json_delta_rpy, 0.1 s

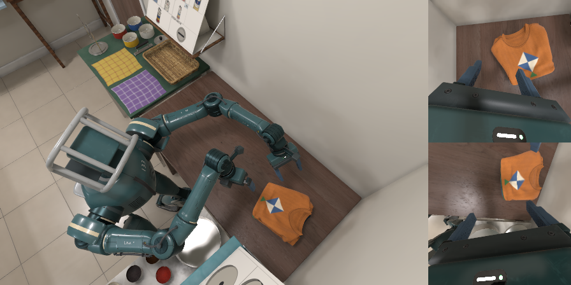R 487 115 265, 34 6 -94, 94 -9 33, 110. L 670 243 213, 52 -25 -82, -68 -70 -22, 76. Base. Camera 542 -180 1143, -20 44 -88, 94 33 -5

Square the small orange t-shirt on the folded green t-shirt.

{"left": {"position": {"x": 6.8, "y": -2.1, "z": -5.8}, "rotation": {"roll": -1.8, "pitch": 0.2, "yaw": 2.8}, "grip": 0.66}}
